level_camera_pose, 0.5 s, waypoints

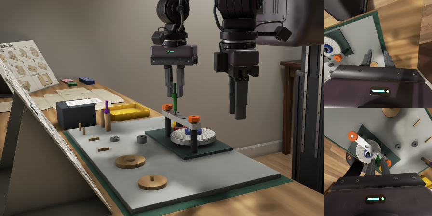R 27 187 982, 0 100 0, -94 0 35, 16. L 141 179 732, -1 100 0, 6 0 -100, 34. Base. Camera 342, -1 23 97, 100 3 0
R507547496500600500406500535016 L535545433499600500506500400034 B500500500

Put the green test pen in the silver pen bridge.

R507550496500600500406500535000
